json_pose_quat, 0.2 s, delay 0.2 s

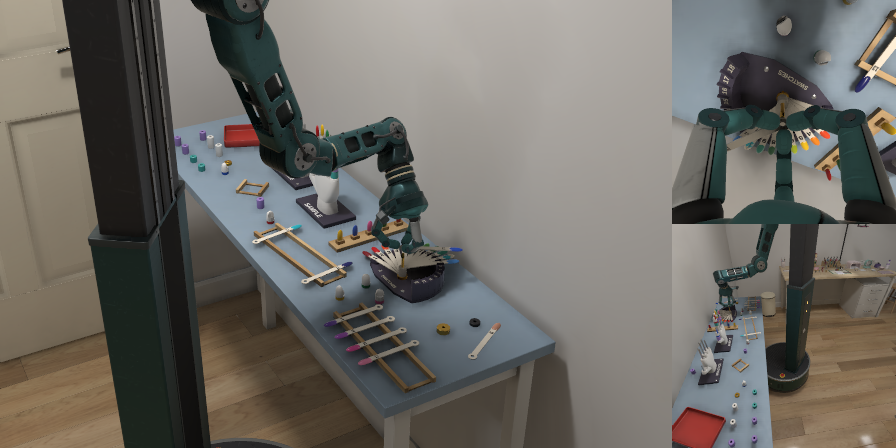R 356 230 860, 0 0 -100, -60 80 0, 11, tips 0 -14 137, 11 6 137, -13 7 138. Base. Camera 444 -1397 1870, -12 85 -50, 99 13 -1
{"arm": {"position": [0.356, 0.230, 0.860], "rotation": [0.000, 0.315, -0.949, 0.001], "gripper": 0.011, "thumb": [0.000, -0.014, 0.137], "index": [0.011, 0.006, 0.137], "middle": [-0.013, 0.007, 0.138]}, "base": [0.000, 0.000, 0.000]}

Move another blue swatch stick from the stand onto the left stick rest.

{"arm": {"position": [0.300, 0.226, 0.863], "rotation": [0.000, 0.389, -0.921, 0.001], "gripper": 0.000, "thumb": [0.000, -0.012, 0.136], "index": [0.009, 0.005, 0.136], "middle": [-0.010, 0.005, 0.136]}}
